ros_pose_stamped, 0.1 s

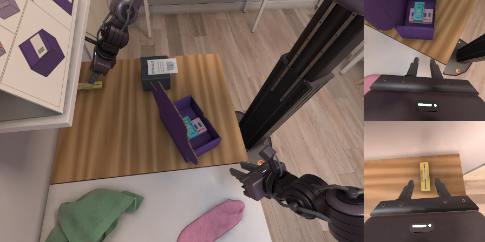R 597 -354 73, 58 -20 -79, -33 -94 0, 56. L 313 197 95, 10 -57 -82, -99 -6 -9, 30. Base. Camera 548 241 668, -24 -40 -88, -89 46 4
right_pose: {position: {x: 0.5969, y: -0.3544, z: 0.0728}, orientation: {x: 0.933, y: -0.159, z: 0.319, w: 0.053}}
right_gripper: {position: 0.0561}
left_pose: {position: {x: 0.3125, y: 0.1969, z: 0.0950}, orientation: {x: 0.685, y: -0.663, z: 0.246, w: 0.176}}
left_gripper: {position: 0.0301}
base: {forward: 0.0000, left: 0.0000, turn_left: 0.000}

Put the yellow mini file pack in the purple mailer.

right_pose: {position: {x: 0.6022, y: -0.3560, z: 0.0653}, orientation: {x: 0.933, y: -0.159, z: 0.319, w: 0.054}}
left_pose: {position: {x: 0.3130, y: 0.1969, z: 0.0949}, orientation: {x: 0.685, y: -0.663, z: 0.246, w: 0.176}}
base: {forward: 0.0001, left: -0.0001, turn_left: 0.000}
